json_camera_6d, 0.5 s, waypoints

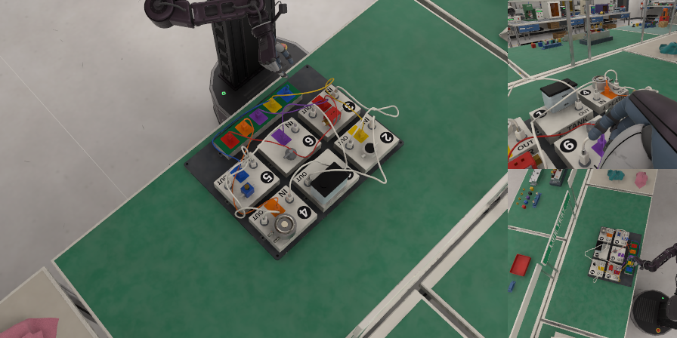R 99 -292 1561, 68 52 52, -30 84 -44, 26, tips 12 13 104, 13 66 105, 6 37 62, -8 33 55, -18 33 50. Base. Camera 1486, -5 -44 -90
{"arm": {"position": [0.099, -0.292, 1.561], "rotation": [0.670, -0.141, -0.729, -0.303, 0.844, -0.442], "gripper": 0.026, "thumb": [0.012, 0.013, 0.104], "index": [0.013, 0.066, 0.105], "middle": [0.006, 0.037, 0.062], "ring": [-0.008, 0.033, 0.055], "little": [-0.018, 0.033, 0.050]}, "base": [0.000, 0.000, 0.000]}

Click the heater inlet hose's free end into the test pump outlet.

{"arm": {"position": [0.069, -0.277, 1.567], "rotation": [0.647, -0.082, -0.758, -0.384, 0.824, -0.416], "gripper": 0.018, "thumb": [0.012, 0.018, 0.104], "index": [0.013, 0.061, 0.105], "middle": [0.006, 0.037, 0.062], "ring": [-0.008, 0.033, 0.055], "little": [-0.018, 0.033, 0.050]}, "base": [0.000, 0.000, 0.000]}
